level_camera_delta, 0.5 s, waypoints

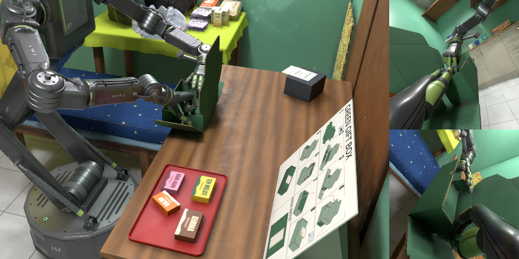R -6 778 1173, 46 88 -10, 39 -10 91, 1, tips 6 39 123, 23 53 124, 5 57 124, -11 43 56, -22 41 51. L 13 814 1390, -16 79 -59, -2 59 81, 29, tips 52 -105 75, 27 -144 97, 5 -154 102, -18 -145 97, -39 -127 81. Base. Camera 1615, 1 57 82, 100 -2 0

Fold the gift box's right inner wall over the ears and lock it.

R473415492525496524543t507478501i500523501m501520501r500498508l501498506 L496517503503500503506t509505503i500500500r501501501l494507508 B500500500
